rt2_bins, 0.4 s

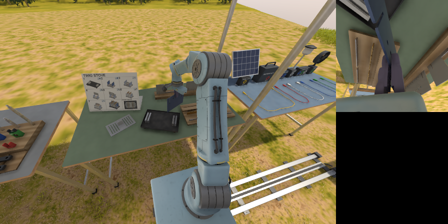R 618 -53 187, 0 -1 -100, 89 46 0, 3. Base. Camera 18 164 678, 67 -18 -72, -26 -97 0

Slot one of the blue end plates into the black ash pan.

0 122 196 130 128 128 183 255 128 128 128
